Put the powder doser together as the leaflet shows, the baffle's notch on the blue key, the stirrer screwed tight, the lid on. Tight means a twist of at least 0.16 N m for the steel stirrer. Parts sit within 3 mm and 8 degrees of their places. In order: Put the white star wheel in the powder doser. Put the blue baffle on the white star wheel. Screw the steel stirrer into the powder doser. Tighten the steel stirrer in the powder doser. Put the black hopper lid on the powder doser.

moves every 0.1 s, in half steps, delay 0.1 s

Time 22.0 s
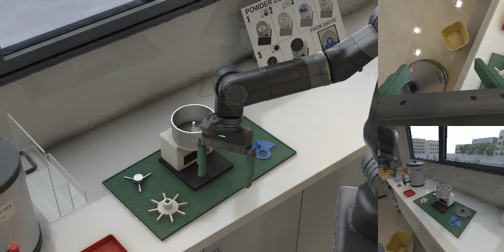C540 R510766510493592463413512548110e602679531

hold
R500500502
R497504505500500500460
R488512518500502500460
R476524534502508502460
R463538552504516501500
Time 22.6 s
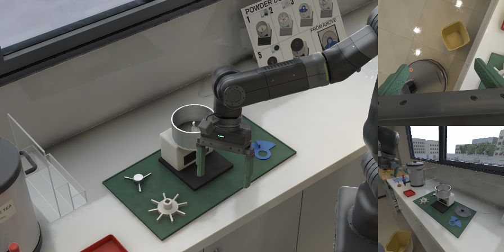C540 R509767512493592463413512548110e601679531

R452550563505526503500
R445554572505532505460
R444556576507538505476
R442556577507540505500
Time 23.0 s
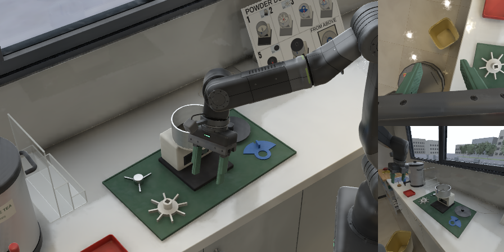C540 R498779527483593468425509566050e588682532

R443554572505540507500
R445552572505538509500
R446552574503540510500
R442554577501540510500
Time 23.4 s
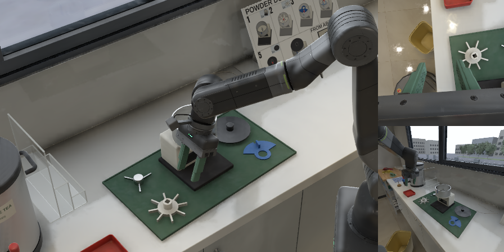C540 R485791543471593478447503585050e576686536

R442556577502540512500
R449560568502540512500
R459564554500538512500
R473568536500532512500
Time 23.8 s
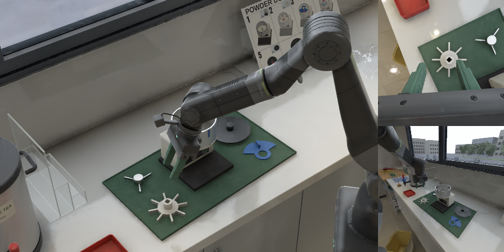C540 R473804558459591489474500597050e563692540

R485570520499524510500
R495560509499514506500
R500540502501506504500
R502520500
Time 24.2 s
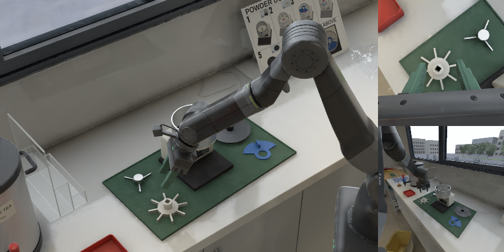C540 R470817562453588494488500599050e556697541

R502506500
R502500500
hold
hold
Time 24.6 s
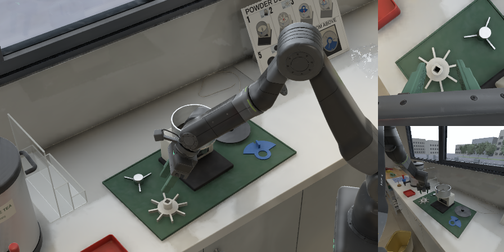C540 R470820562452588495489500599050e554698542

hold
hold
R502496500
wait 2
R502500500
R502508498
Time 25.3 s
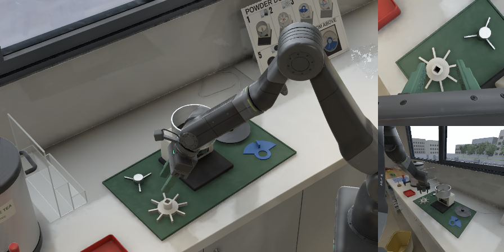C540 R470820562452588495489500599050e554698541

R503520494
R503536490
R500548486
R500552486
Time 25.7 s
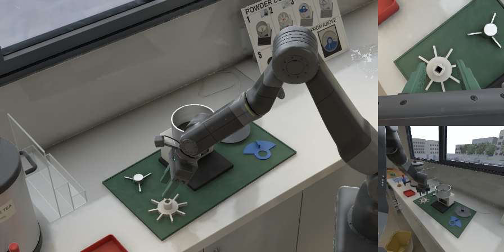C540 R470826561452588495489500599050e552700541

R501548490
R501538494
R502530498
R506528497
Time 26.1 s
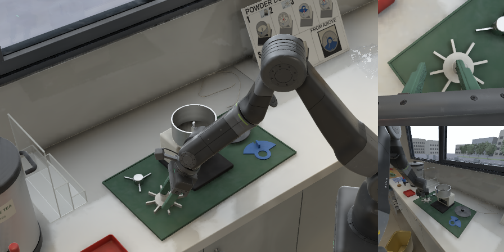C540 R469834559451587496489499599050e545705541

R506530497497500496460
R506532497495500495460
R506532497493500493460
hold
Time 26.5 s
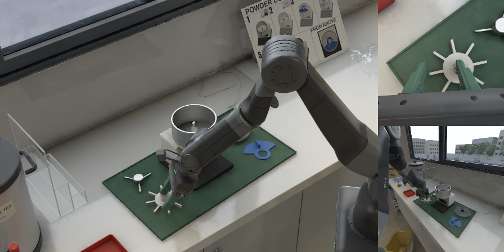C540 R469834559450587497489497599050e545705541

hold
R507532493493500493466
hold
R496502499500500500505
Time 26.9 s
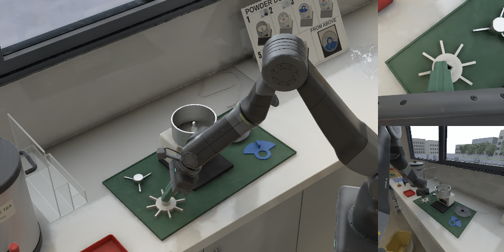C540 R470833560450587497489498599000e545705541

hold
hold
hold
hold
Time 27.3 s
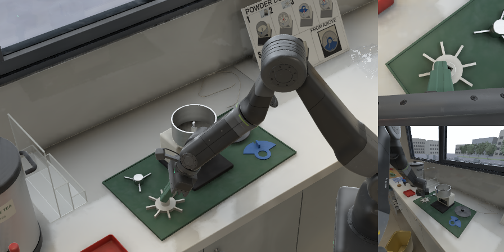C540 R469833560450586497489497599000e545705541

R502498502500500500540
R503494504500500498540
R499490506498500498529
R499488510497500496500
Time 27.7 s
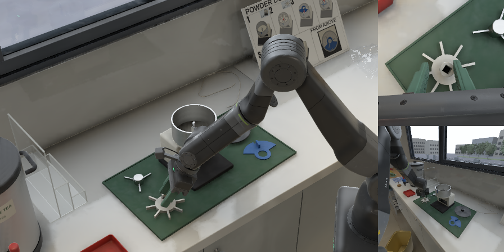C540 R468833560451587497489498599040e546705541

R499492510497500496500
R499494508497500496500
R499498506
hold
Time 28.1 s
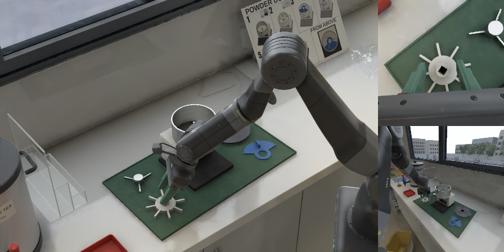C540 R468832563453588495489500599050e546704543

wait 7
R502500502
hold
hold
hold
R502504498
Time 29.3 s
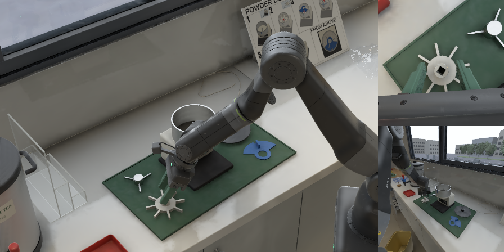C540 R468832563453588495489500599050e546705543

R502512498
R502522498
R502526500500500502500
R502520500
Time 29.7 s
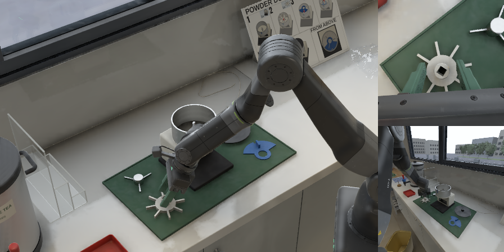C540 R468836563453588495489500599050e544706543

R502512500
R502504500
R502500500
hold
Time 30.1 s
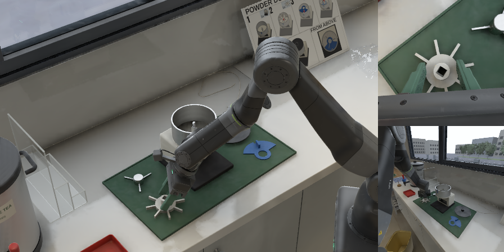C540 R468838563452588495489500599050e542708544

R502498500500500500460
R502498500500500500460
R502498500500500500460
hold
R502498500500500500460
R502500500500500500474
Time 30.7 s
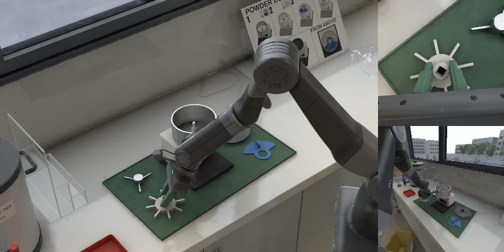C540 R468838563453588495489500599026e542708544

hold
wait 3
R502490500
R502476500
R503450504
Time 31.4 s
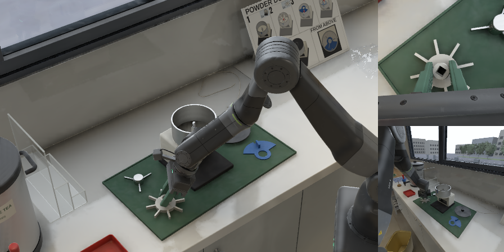C540 R468836563453588495489500599026e544707543

R507426509
R510408515
R513402518
R513400522
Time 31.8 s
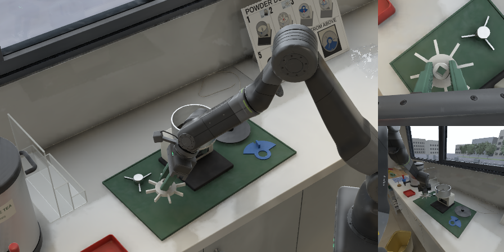C540 R469820565452588495489500599026e552700543

R516402526
R516404530500504500500
R518408532500510500500
R524420539500514500500
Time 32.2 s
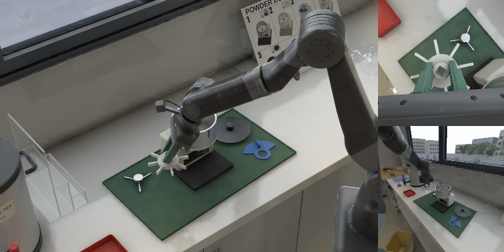C540 R472799571452588496491500600026e566691543

R527434547500518498500
R532458558500520498500
R537478568500520500500
R540492573500518500500
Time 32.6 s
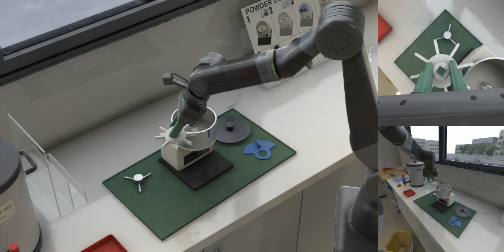C540 R480787584453588503507501600026e577686545

R543498575500518500500
R542500573502518500500
R537502568502516502500
R529508553500512502500
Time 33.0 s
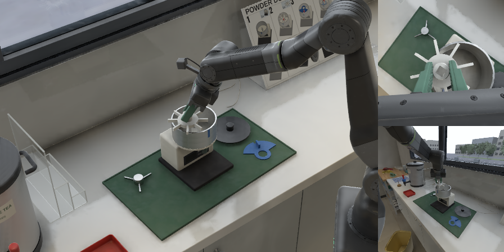C540 R487787599453588508518500598026e579686548

R523514535500508500500
R512512516
R505508505
hold
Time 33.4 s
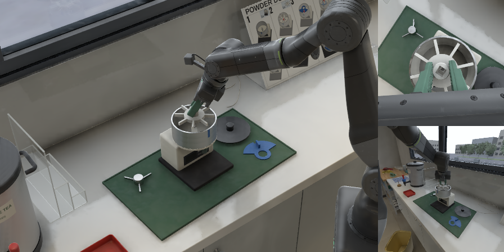C540 R491790606454588510523501597026e579686551

R502500498
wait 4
R502498498
hold
hold
R502498498500502500500
R500498498
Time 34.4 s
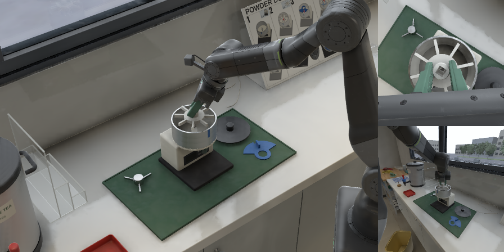C540 R491790605454588511523500597026e579687551

R500500500
R502506500502500502500
R502510500
R502510498
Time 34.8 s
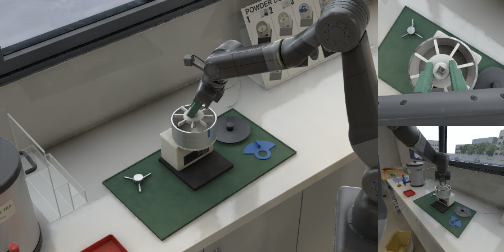C540 R491791606453588511524500597026e578687551

R502510500
R502510500
R502508500
R502508498
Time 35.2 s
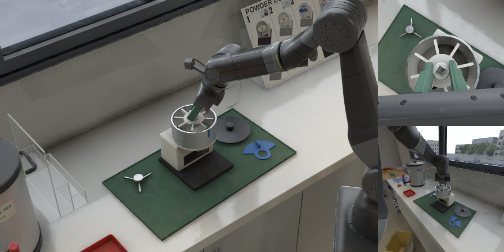C540 R490794606453588512524500597026e577687552

R502510498
R502510498
R504510497
R504508497
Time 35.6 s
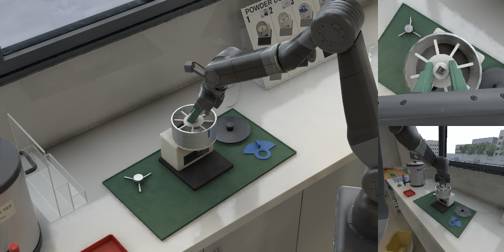C540 R490796606453588512524500597026e576688553

R502508500
R502510500
R502510500
R502508498
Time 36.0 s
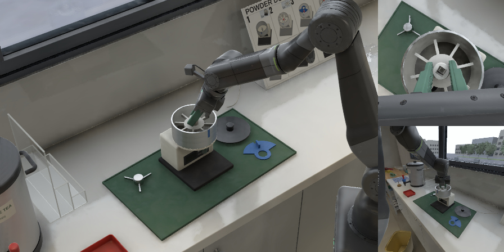C540 R490799606453588512524500597026e574689553

R502508498
R502510498
R502510498
R502510498
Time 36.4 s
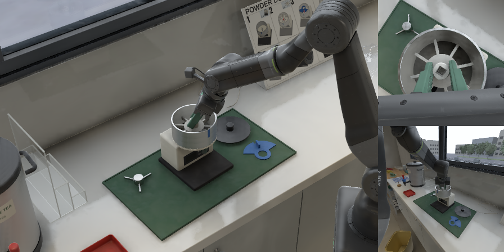C540 R490801606453588512524500597026e573689554

R502510498
R502510498
R502510498
R502510498
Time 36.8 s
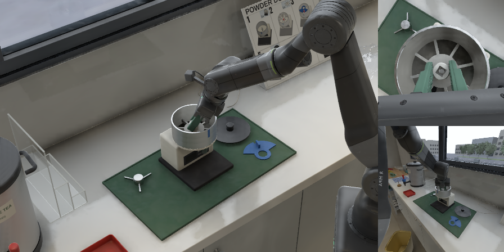C540 R490803606453588512524500597026e572690554

R502508498
R502508498
R502510498
hold
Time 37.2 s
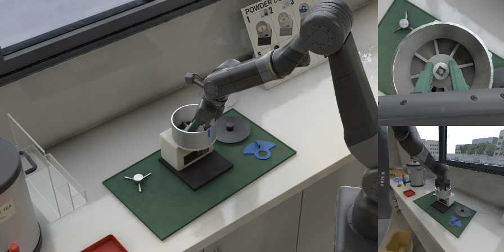C540 R490806606453588512524500597026e570691555

hold
R502500498500500500511
hold
hold
hold
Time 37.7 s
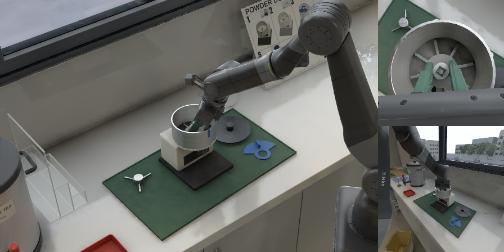C540 R490807606453588512524500597026e570691555

hold
hold
R502486500
R504472499502498498500
R506452499505486495500
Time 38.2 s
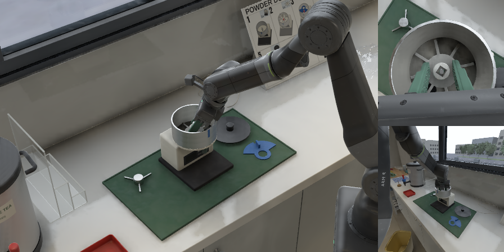C540 R490805606454588512524500597037e571690555

R508438501513472490493
R525438507518454483500
R544448512523440479500
R568468523525430476500
